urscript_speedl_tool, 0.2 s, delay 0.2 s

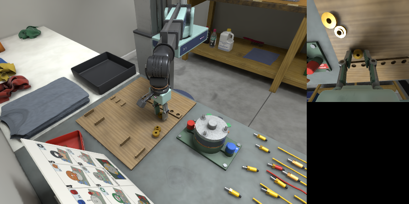R -2 547 522, 0 100 0, -70 0 71, 35. Camera 581, -4 68 74, 100 6 0

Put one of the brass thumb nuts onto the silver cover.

speedl(in_tool([0.000, 0.000, -0.036, 0.00, 0.00, 0.00]), a=5)
rq_move(207)
